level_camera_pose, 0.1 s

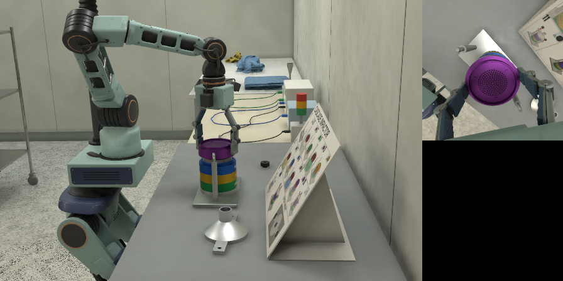R 0 438 1435, 1 100 0, 83 -1 -56, 106. Base. Camera 1442, -1 28 96, 100 4 0
R500609609501600500583499444106 B500500500

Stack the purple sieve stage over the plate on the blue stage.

R500610609501600500583499444099
